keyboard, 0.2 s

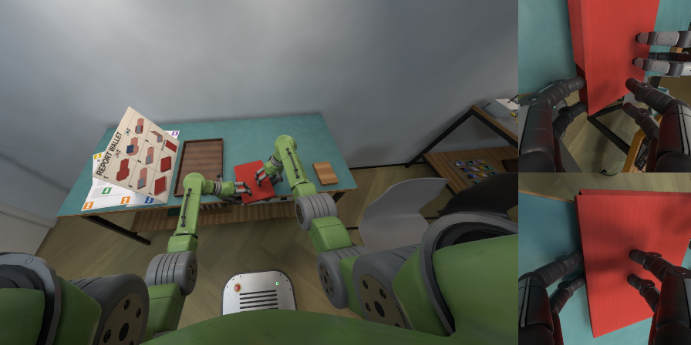R 35 752 469, -30 95 -9, -91 -31 -28, 56, tips 18 -34 147, 18 38 146, -18 38 147, -18 -35 146. L -70 737 384, 68 71 19, 68 -71 20, 50, tips 18 33 147, 18 -33 147, -18 -33 147, -18 33 147. Base. Head -5 55. Camera 780, 0 82 57, 100 0 0

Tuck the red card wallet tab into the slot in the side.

R> x2 thumb 0 -1 0 middle 0 -1 0 ring 0 0 1 L> d2 s1 q1 x15
